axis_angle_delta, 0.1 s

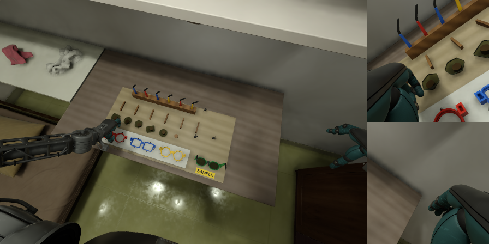R 449 -409 341, 0 0 -100, 100 0 0, 96, tips 15 -12 123, 21 106 124, 4 106 125, -13 107 122. L 339 423 52, 0 0 -100, -100 -3 0, 35, tips 16 -13 108, 15 -82 109, 6 -43 74, -10 -40 66. Base. Head 17 69. Camera 213 17 821, 35 11 -93, 30 -96 0

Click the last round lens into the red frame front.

right position: 0.0 0.0 0.0; thumb: 0.0 0.0 0.0
left position: 2.1 -6.1 0.4; rotation: 0.16 -0.17 -0.97 0.6; gripper: 3.1; thumb: 0.1 -0.2 0.0; index: 0.0 0.3 0.0; middle: 0.0 0.0 0.0; ring: 0.0 0.0 0.1
